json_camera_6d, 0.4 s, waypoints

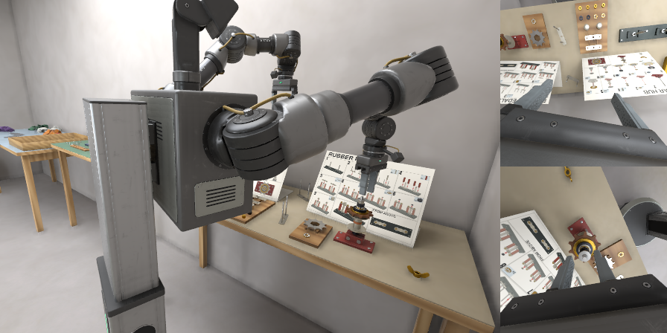R 392 79 821, -4 96 27, -82 12 -56, 38. L 146 -262 1093, -4 96 27, -59 -24 77, 110. Base. Camera 488, 5 -96 -27
{"right": {"position": [0.392, 0.079, 0.821], "rotation": [0.573, 0.243, -0.783, -0.818, 0.119, -0.562], "gripper": 0.038}, "left": {"position": [0.146, -0.262, 1.093], "rotation": [-0.804, 0.124, -0.581, -0.593, -0.241, 0.769], "gripper": 0.110}, "base": [0.000, 0.000, 0.000]}

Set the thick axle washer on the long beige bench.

{"right": {"position": [0.384, 0.104, 0.839], "rotation": [0.561, 0.245, -0.791, -0.827, 0.113, -0.551], "gripper": 0.015}, "left": {"position": [0.148, -0.261, 1.092], "rotation": [-0.804, 0.124, -0.581, -0.592, -0.242, 0.768], "gripper": 0.110}, "base": [0.000, 0.000, 0.000]}
